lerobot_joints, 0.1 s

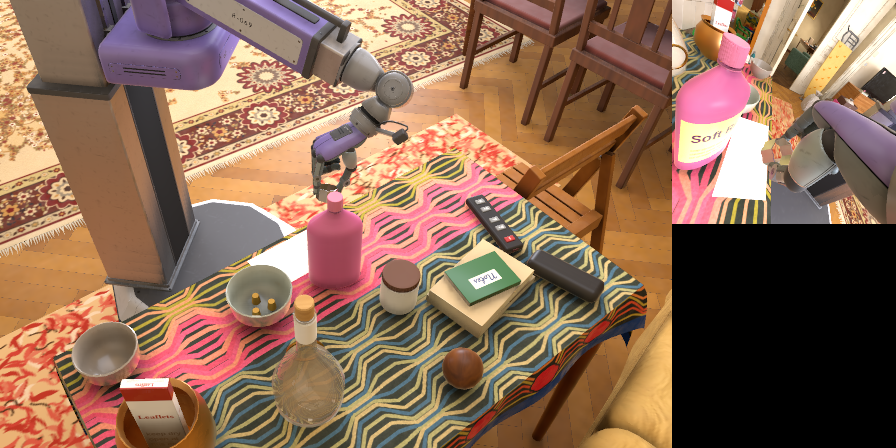R joints 19 73 34 142 104 -41, 405 -260 141, -10 -21 -97, -89 -43 18, 11, tips 15 25 122, 16 71 123, 7 32 73, -8 29 67, -17 31 59. Torso joints 657. Camera 542 -1128 959, -9 68 -72, 99 14 1
{"j1.pos": 18.8, "j2.pos": 73.4, "j3.pos": 33.6, "j4.pos": 142.2, "j5.pos": 103.6, "j6.pos": -41.4, "grip.pos": 12, "thumb_x.pos": 15.1, "thumb_y.pos": 25.3, "thumb_z.pos": 121.7, "index_x.pos": 15.5, "index_y.pos": 71.2, "index_z.pos": 122.9, "middle_x.pos": 6.7, "middle_y.pos": 32.5, "middle_z.pos": 73.0, "ring_x.pos": -8.0, "ring_y.pos": 28.9, "ring_z.pos": 66.6, "little_x.pos": -17.3, "little_y.pos": 31.1, "little_z.pos": 58.9, "t1.pos": 656.7}

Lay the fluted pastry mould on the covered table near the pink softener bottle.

{"j1.pos": 15.6, "j2.pos": 73.4, "j3.pos": 60.8, "j4.pos": 145.5, "j5.pos": 101.1, "j6.pos": -45.4, "grip.pos": 0, "thumb_x.pos": 16.0, "thumb_y.pos": 32.6, "thumb_z.pos": 120.0, "index_x.pos": 16.3, "index_y.pos": 63.5, "index_z.pos": 122.0, "middle_x.pos": 6.6, "middle_y.pos": 32.3, "middle_z.pos": 73.6, "ring_x.pos": -8.2, "ring_y.pos": 28.8, "ring_z.pos": 65.3, "little_x.pos": -16.7, "little_y.pos": 31.3, "little_z.pos": 59.7, "t1.pos": 656.7}
